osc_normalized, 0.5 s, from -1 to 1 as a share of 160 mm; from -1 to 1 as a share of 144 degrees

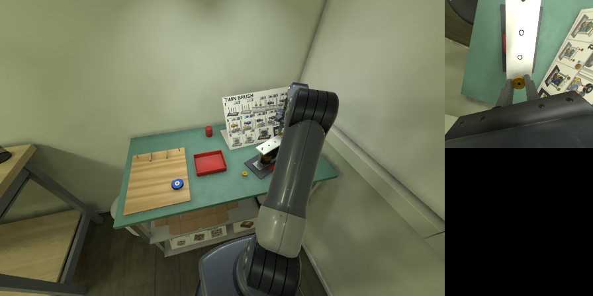R 538 -332 993, 0 1 -100, 77 63 0, 25. Base. Head -16 46. Camera 19 130 1543, 67 -19 -72, -28 -96 0

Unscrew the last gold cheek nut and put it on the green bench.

[-0.082, -0.023, 0.134, -0.001, 0.004, -0.081, 0.70, 0.000, 0.000, 0.000, 0.000, 0.000]
